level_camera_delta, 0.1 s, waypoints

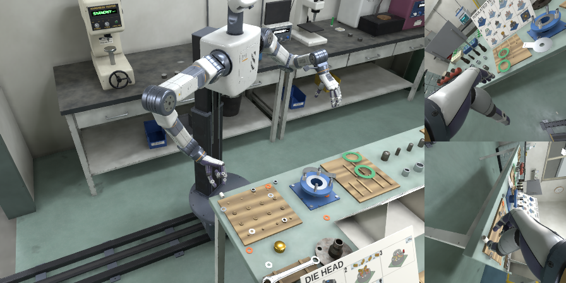R 23 1058 1060, 21 76 -61, 94 0 34, 14, tips 15 26 124, 15 68 125, 6 43 74, -10 40 66, -21 39 60. L 576 889 1488, 0 100 0, -56 0 83, 96, tips 15 12 123, 21 -106 124, 4 -106 125, -13 -107 122, -28 -104 102. Base. Camera 1906, 0 61 79, 100 1 0

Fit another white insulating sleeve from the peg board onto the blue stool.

R499513485501503500501t500500500i500500500m500500500l500500500 L500499500500500499500 B500500500
